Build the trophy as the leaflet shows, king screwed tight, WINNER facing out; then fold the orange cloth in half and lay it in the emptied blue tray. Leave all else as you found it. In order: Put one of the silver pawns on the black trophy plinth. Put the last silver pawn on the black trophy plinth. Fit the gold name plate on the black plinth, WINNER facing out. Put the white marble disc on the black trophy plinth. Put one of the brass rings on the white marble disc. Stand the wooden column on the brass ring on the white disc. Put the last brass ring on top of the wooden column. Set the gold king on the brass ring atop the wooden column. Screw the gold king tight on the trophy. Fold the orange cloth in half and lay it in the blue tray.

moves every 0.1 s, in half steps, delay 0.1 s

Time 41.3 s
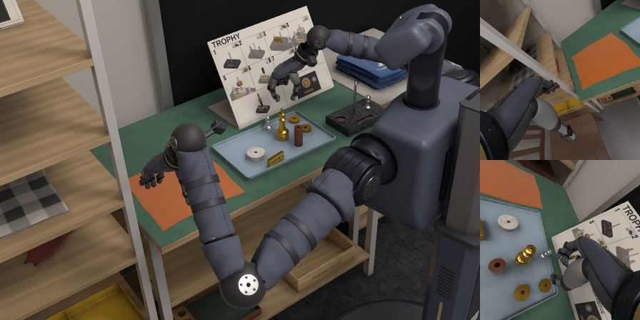C536 R522755682500600500400500509032t515523624i524570625m506570625r490540566l479539559e623726675 L450725535500600500570500429096t515512623i521394624m504394625r487393622l472396602e489733464

R439542491502484501500
R471522495
hold
hold
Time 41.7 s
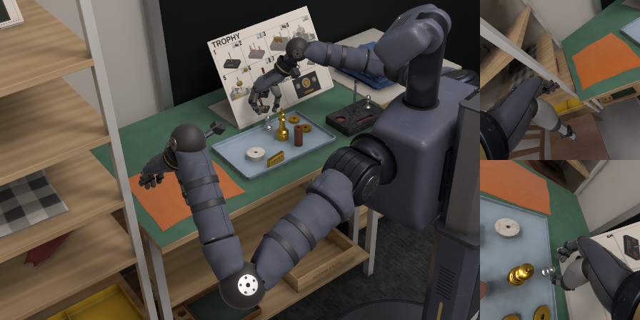C536 R509763680501600500400501497032t515523624i524570625m506570625r490540566l479539559e610729672 L449726535500600500570500429096t515512623i521394624m504394625r487393622l472396602e489733464

R500506500
hold
hold
R500508500
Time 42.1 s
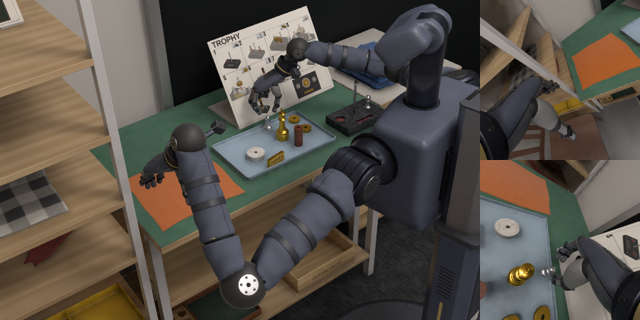C536 R509763680500600500400500497032t515523624i524570625m506570625r490540566l479539559e610729672 L450725535500600500570500429096t515512623i521394624m504394625r487393622l472396602e489733464

hold
hold
hold
R500524500
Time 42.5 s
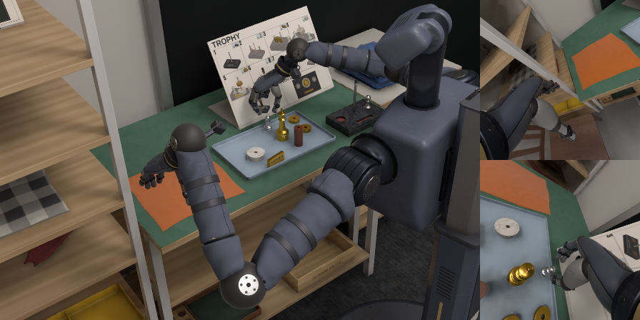C536 R509763680500600500400500497032t515523624i524570625m506570625r490540566l479539559e610729672 L450725535500600500570500429096t515512623i521394624m504394625r487393622l472396602e489733464

R500540500
R500546500
R497540500
R498526499
